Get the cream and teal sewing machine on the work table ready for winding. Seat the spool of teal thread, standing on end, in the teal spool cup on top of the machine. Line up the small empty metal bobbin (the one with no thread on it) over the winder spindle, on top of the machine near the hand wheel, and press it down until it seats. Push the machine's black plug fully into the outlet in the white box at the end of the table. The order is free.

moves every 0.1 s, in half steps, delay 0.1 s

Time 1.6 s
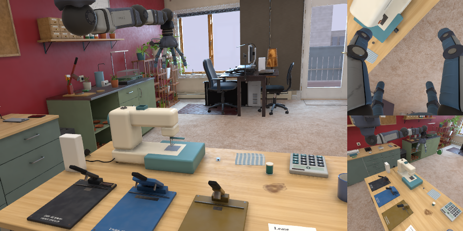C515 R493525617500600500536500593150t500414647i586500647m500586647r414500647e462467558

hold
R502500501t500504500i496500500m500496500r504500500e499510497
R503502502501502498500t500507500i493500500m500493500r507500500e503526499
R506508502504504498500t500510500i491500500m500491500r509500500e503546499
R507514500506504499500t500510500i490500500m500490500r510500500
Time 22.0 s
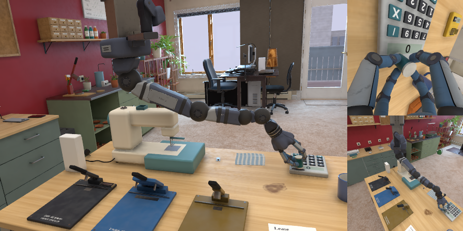C515 R624627514560579487540456419029t500478646i523499645m499523645r476500646e521571536

R500460500e500460500
R500452500e500458500
R500444500e500458500
R500450500e500458500
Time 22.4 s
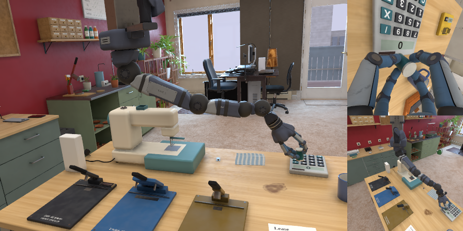C515 R624616514560579487540456419029t500478646i523499645m499523645r476500646e521563536

R500456500i484502493m501484493e500458500
R500456500e500458500
R500458500e500458500
R500460500e500458500
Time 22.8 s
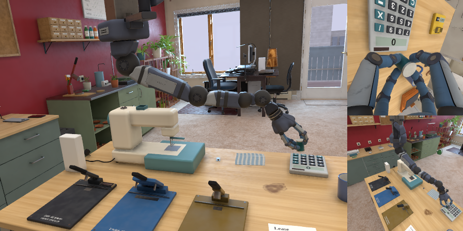C515 R624608514560579487540456419030t500478646i523499646m499523645r476500646e521554536

R500458500e500458500
R500458500e500458500
R500458500e500458500
R500460500e500458500
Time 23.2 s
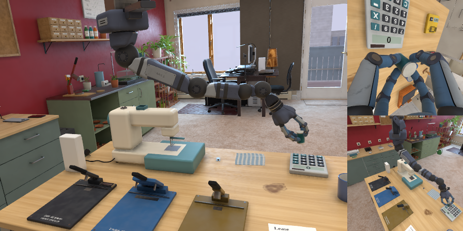C515 R624597514560579487540456419030t500478646i523499646m499523645r476500646e521544536

R500460500e500458500
R500458500e500458500
R500460500e500458500
R500458500e500458500
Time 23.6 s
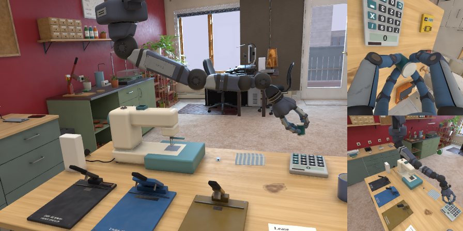C515 R624590514560579487540456419030t500478646i523499646m499523645r476500646e521535536

R500456500i484503493m502484493e500458500
R500456500e500458500
R500458500e500458500
R500458500e500458500
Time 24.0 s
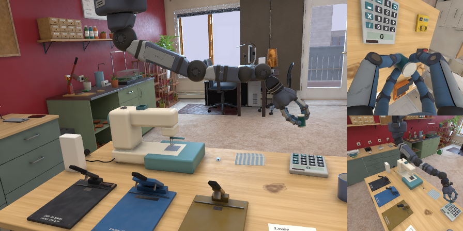C515 R624579514560579487540456419030t500478646i523500646m499523645r476500646e521526536

R500460500e500458500
R500460500e500458500
R500460500e500458500
R500458500e500458500
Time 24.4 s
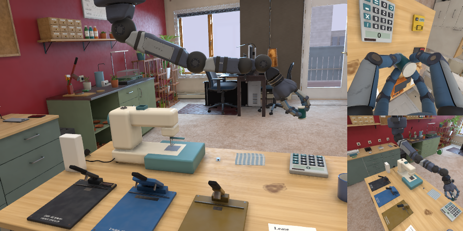C515 R624571514560579487540456419030t500478646i523500646m499523645r476500646e521517536

R500456500e500458500
R500458500e500458500
R500464500e500456500
R500474500e501456498
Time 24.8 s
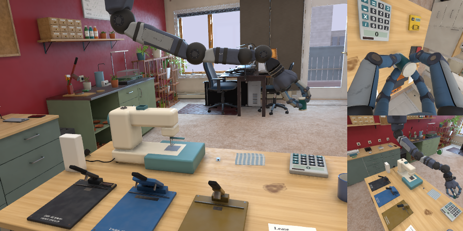C515 R624562514560579487540456419030t500478646i523500646m499523645r476500646e521508536

R500482500e501470498
hold
hold
R500498500
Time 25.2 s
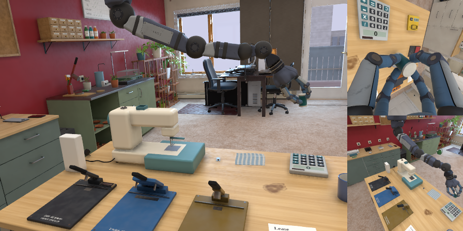C515 R624561514560579487540457419030t500478646i523500646m499523645r476500646e521504536

hold
Rt499511494i484504493r519499490
hold
B498499499
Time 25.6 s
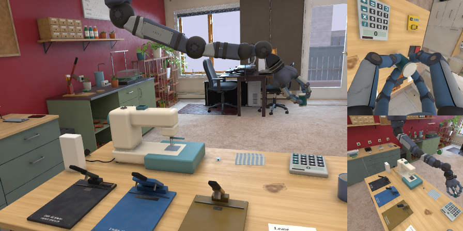C515 R624560514560579487540456419030t500478645i523500646m499524645r477500646e521504536

B492497496
B484493493
B475490489
B468487486
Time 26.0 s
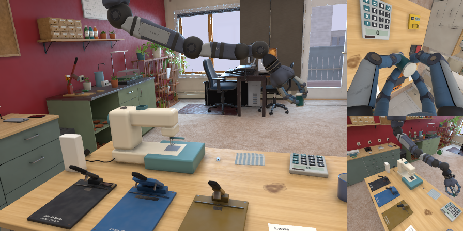C515 R618560514560579486538456418030t500478645i523500646m499524645r477500646e516504538

B461484483
B454481480
B449479477
B444478475
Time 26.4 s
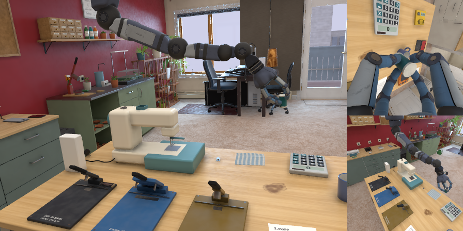C515 R599560516559579483533457416030t500478645i523500646m499524645r477500646e498504546

B440476473
B437475472
B435475471
B434474471
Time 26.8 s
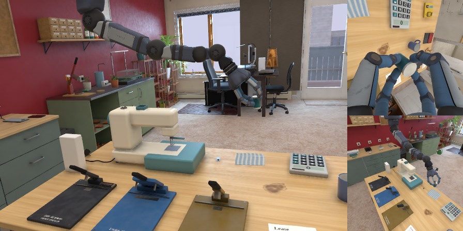C515 R569560521557579477525457414030t500478645i523500646m499524645r477500646e474504559

B434474471
B436475472
B438476473
B442477474
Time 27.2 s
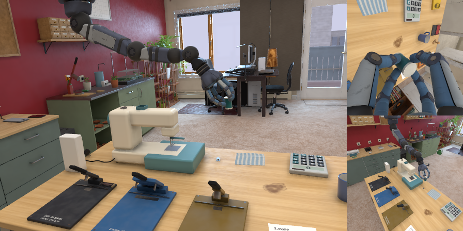C515 R545560528555579473519457412030t500478645i523500646m499524645r477500646e450504574

B446478475
B451480478
B456482481
B463485484
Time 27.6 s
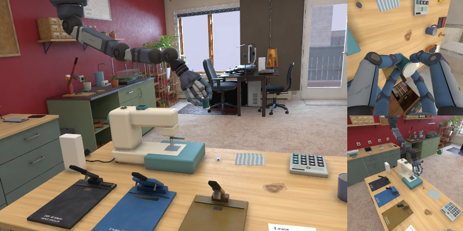C515 R524560535553579469513457411030t500478645i523500646m499524645r477500646e433504587

B470488487
Rt499511495i484503493m503484493r519500490 B478491490
B486494493
hold
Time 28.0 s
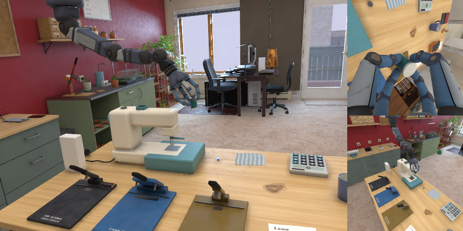C515 R514560539552579467510456411030t500478645i523500646m500524646r477500646e425504594

hold
hold
hold
hold
R495500504
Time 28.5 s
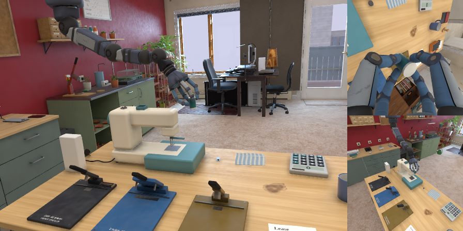C515 R514560539552579467510456411030t500478645i523500646m500524646r477500646e425504594

R488500507
R477502513
R465500517
R446500527500502500500
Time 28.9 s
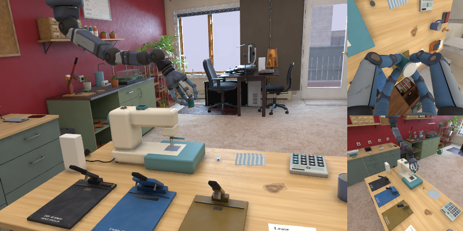C515 R509560541552579468510457410030t500478645i523500646m500524646r477500646e420514597

R436496532
R425496541502502501500
R416496543
R408496547
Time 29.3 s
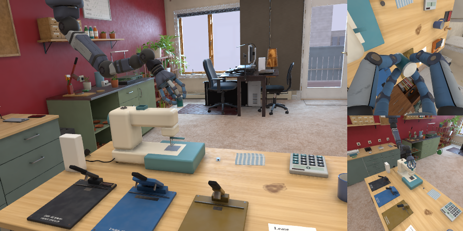C515 R496559548552579467509457410030t500478645i523500646m500524646r477500646e407530604

R404496547500502500500
R404496547502504501500
R405496549
R405494549502502501500
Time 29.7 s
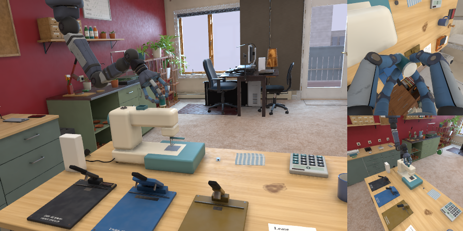C515 R473558560551579467507457410030t500478645i523500646m500524646r477500646e392542613

R404496547
R411494544499502502500
R419494542499504502500
R440496532
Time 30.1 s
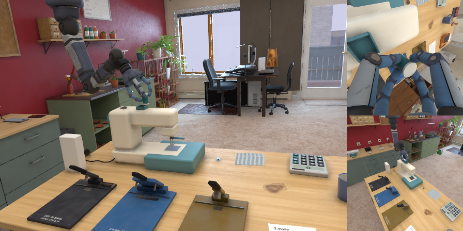C515 R453557570550579465506457410030t500478645i523500646m500524646r477500646e378548622

R461498519
R483498508
R494500501
hold
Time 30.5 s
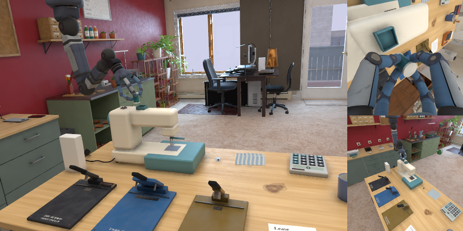C515 R448556572550579465505457410030t500478645i523500646m500524646r477500646e374549624

hold
hold
hold
R504502508501500503500
R509504518502500504500
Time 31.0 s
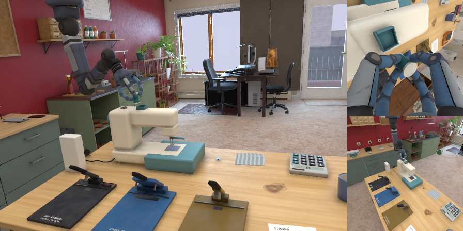C515 R448557573549580465506457410030t500478645i523500646m500524646r477500646e375549624

R518506531504500505500
R521510538504500505500
R521514533504500505500
R514518526
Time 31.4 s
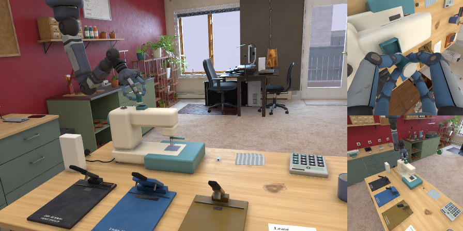C515 R452559580546583467507460409030t500478645i523500646m500524646r477500646e377549624

R507520514
R501522506502500501500
R502522501
R502520501
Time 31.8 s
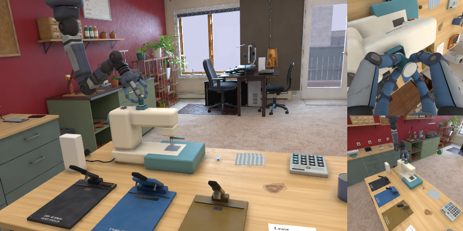C515 R453563582545583468507461408030t500478645i523500646m500524646r477500646e375549625

R500518500500498500500
R498516499
R497512501
R499508502
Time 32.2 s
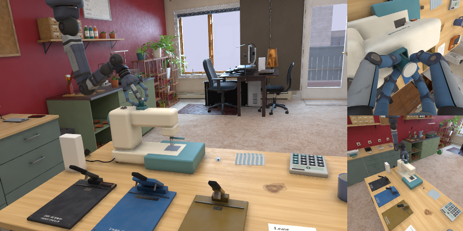C515 R453566582546583468508460408029t500478645i523500646m500524646r477501646e374550626

R500508500
hold
Rt499510496i483504493m501483493r519498491
hold
Rt499507497i487503495m501487495r514498494
R500504500t500502499i495501499m500495499r505499499
R500500500t500499500i500499500m501500500r499500500
Ri501500500m501500500
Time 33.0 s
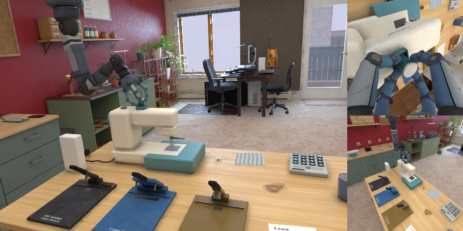C515 R453566582545583468508461408031t500478646i524500646m500525646r476501646e374550626

Rm500500499
Rt500499499i501500499m500500499r500500499
Rt500496500i503500500m500502500r497500500
Rt500495501i504500500m500503500
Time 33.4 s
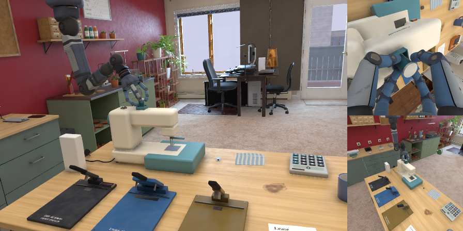C515 R453566582545583468508461408034t500477645i526500646m500527646r474502646e374550626

Rt500495501i502500500r496499500
R499498502t500495501m500501500
R499492502t500494501i501500500r496499500
R503480499t500495501r498500500
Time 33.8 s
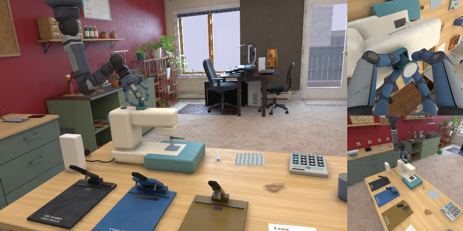C515 R453566582545583468508461408039t500474645i528500646m500529646r471501645e374550626

R511466495499500502500r500500501
R517458489498498503500i502500500m500501500
R528452483498494506500t500500501r500499501
R537450477500488507500m500502500
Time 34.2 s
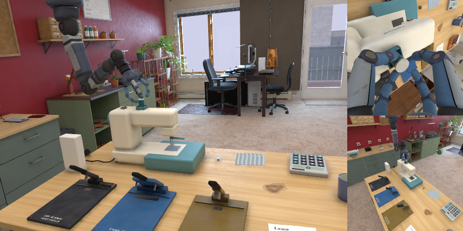C515 R456557580544584468511460409044t500470646i530500646m500529646r470501647e382547621

R543454476501484506500r499499500
R539466478501484506500t500499500
R533478483502488504500
R523486487502492504500
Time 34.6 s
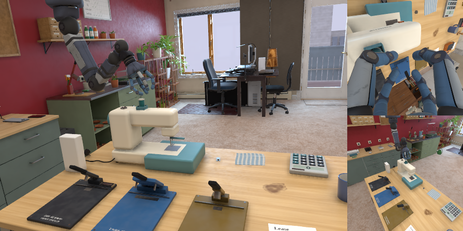C515 R465550576544586474522462410046t500469647i530500646m500531646r469500647e394541615

R512494493502496501500
R504498498500498500500
hold
hold
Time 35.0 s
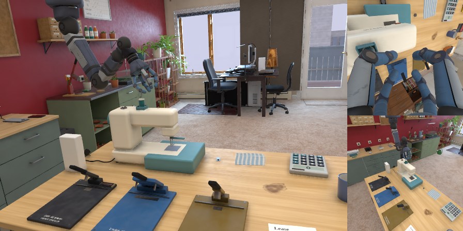C515 R466549575544587476525463411046t500469647i530500646m500531646r469500647e396540614

R498500499 B501501500
B502505499
B505512498
B508521498
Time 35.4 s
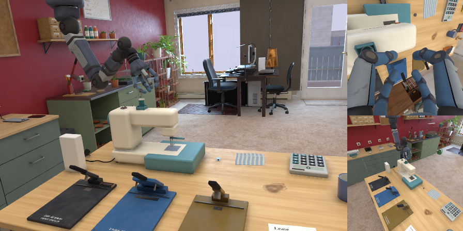C515 R468549574544587476524463411046t500469647i530500646m500531646r469500647e398540613

B512530497
B515539495
B518546494
B520552493
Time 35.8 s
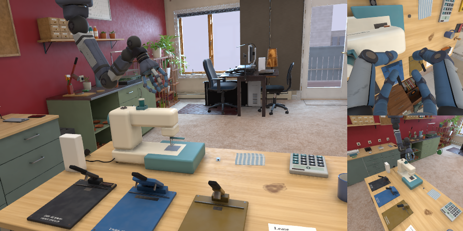C515 R487549569543587475523462410046t500469647i530500646m500531646r469500647e415540611

B522556493
B524560492
B525563492
B525565492
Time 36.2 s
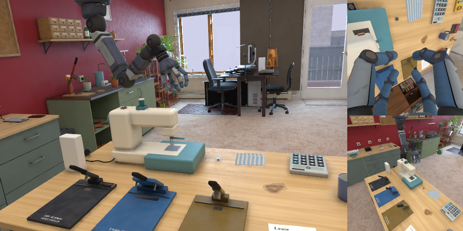C515 R513549562543587474521462410046t500469647i530500646m500531646r469500647e442540605

B525565492
B525563492
B525561492
B523557492
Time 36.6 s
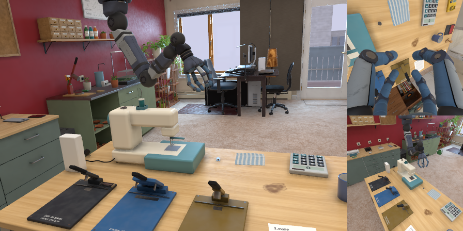C515 R537549555542587473519462409046t500469647i530500646m500531646r469500647e470540599

B521553493
B518547494
B516540495
B513532496
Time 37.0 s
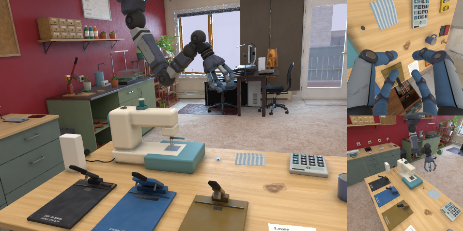C515 R560549548541587472517462409046t500469647i530500646m500531646r469500647e492540594

B509524497
B505516498
hold
hold
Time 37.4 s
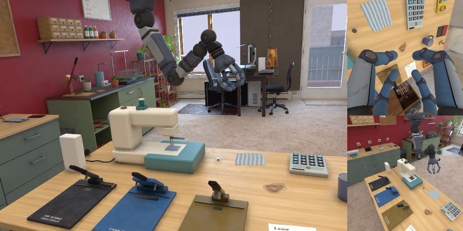C515 R566549546541587472516462409046t500469647i530500646m500531646r469500647e499540592

hold
hold
hold
R498514503501496503500t500501500r501500500
R494532506500492507500t500505500i496500500m500496500r505500500
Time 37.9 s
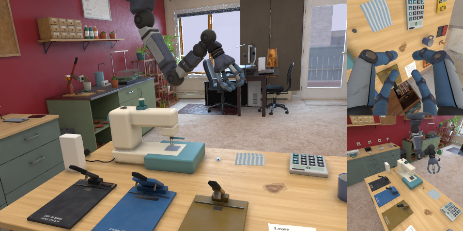C515 R565550547541587472518463409046t500469647i530500646m500531646r469500647e498541592

R488558511500486514500
R486578514501482517500t500504500r504500500
R481594518501478520500t500501500i499500500m500499500
R478600519501476520500t500505498i493500498m500493498r508500497
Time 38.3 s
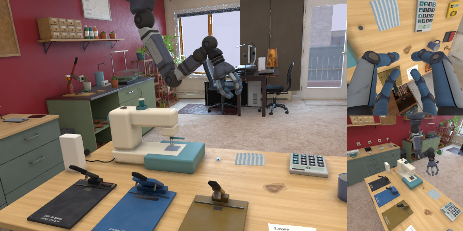C515 R562563549535591477531465411037t500474646i527500646m500527646r474500647e494544596

R476604518503476521500t500501500i498500500m500498500r501500500
R476604518504474519500t500503499i496500499m500496499r504500499
R478604519504474519500t500507498i491500497m500491497r509500497
R477604521504474519500t500499501i502500501m500501501r498500501
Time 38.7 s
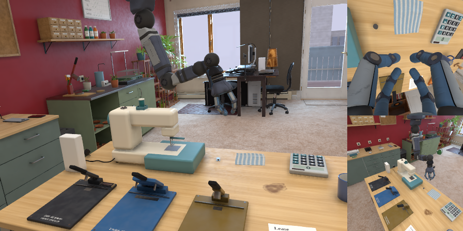C515 R556589554522596485554475420027t500479645i521500645m500522645r480500645e489546599

R477602521507474519500i504500502
R477602521507474519500r493500502
R479602520506474516500
R478602519506474516500t500499500
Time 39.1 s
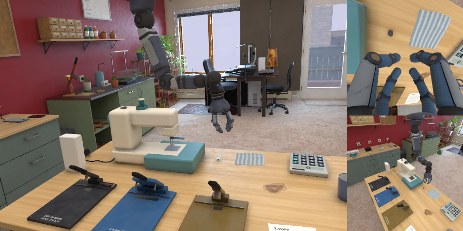C515 R551611559511599493572487432033t500476647i525500647m500524646r475500646e488546600

R478596519507476514500
R479584517507478514500
R481564514507484512500
R491540511504490505500
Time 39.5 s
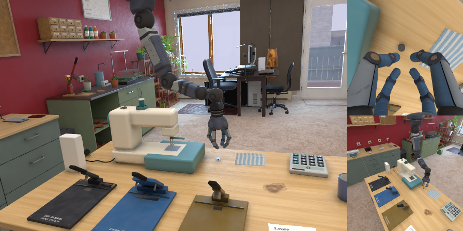C515 R546629562501600499582499443034t500475647i525500647m500525646r475500646e493544597

R492520504501494503500
hold
R502498501500500500500
hold
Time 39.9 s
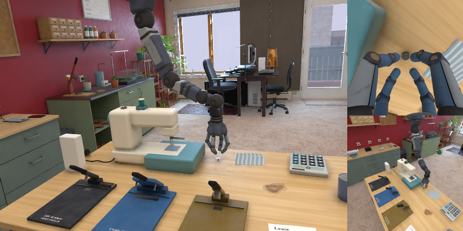C515 R545632563500600499584500446034t500475647i525500647m500525646r475500646e493544597

R500500500
hold
R500506500
R501514498
R501524498
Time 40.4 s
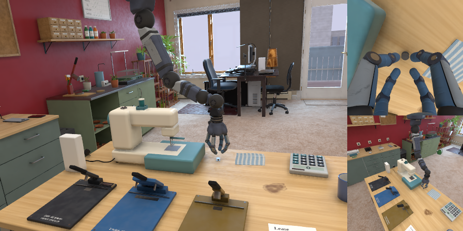C515 R545633563500600500584500446034t500475647i525500647m500525646r475500646e494544597

R501532498
R501534498
R501530498
R500520500
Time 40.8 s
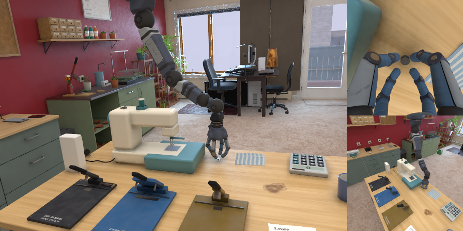C515 R546640563500600500584500446034t500475647i525500647m500525646r475500646e499541593

R499514502
hold
hold
hold
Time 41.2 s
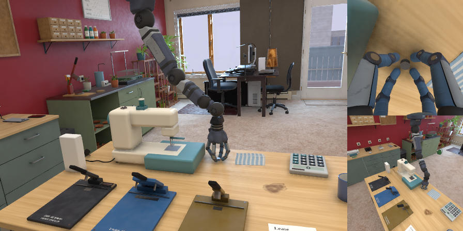C515 R546642563500600500584500446034t500475647i525500647m500525646r475500646e500540593

Rt500502500i498500500m500499500r501500500
Rt500505500i495500500m500495500r505500500
Rt500505500m500492500r508500500
Rt500505500i495500500m500495500r505500500
Rt500505500i495500500m500495500r505500500
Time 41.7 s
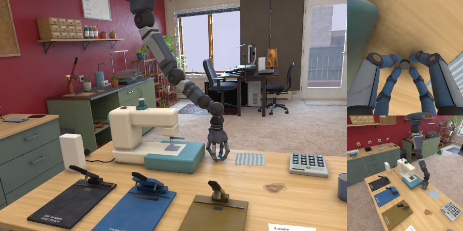C515 R546642563500600500584500446024t500480647i521500647m500520647r480500647e500540593

Rt500503500i497500500m500498500r502500500
Rt500503499i494500498m500494498r506500498
Rt500507497i490500495m500489495r511500495
Rt500507496i490500494m500489494
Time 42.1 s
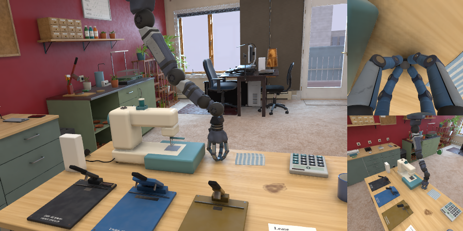C515 R545642563500600500584500446017t500483647i517500646m500517646r483500646e500540593

Rt500507496r510500495
Ri491500496r510500495
hold
hold
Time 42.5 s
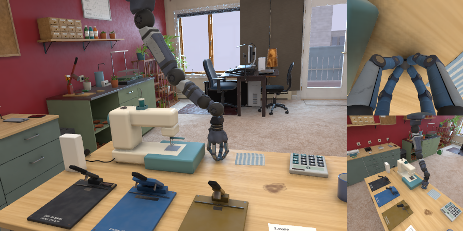C515 R545642563500600500584500446016t500484646i516500646m500516645r484500646e500540593

R502492497
R503478492
R504458483498502496500
R503438473497504493500
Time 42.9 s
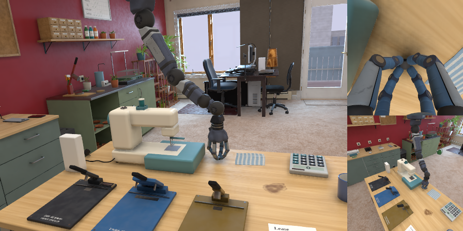C515 R546639562500600499584499445016t500484646i516500646m500516645r484500646e497542594

R503420459494506491500i490500495m499490495r511500495
R504408447491508489500t500508496i489500494m499488494r512500494
R502404443491508489500t500509495i487500493m499487493r514500493
R501404441489510488500
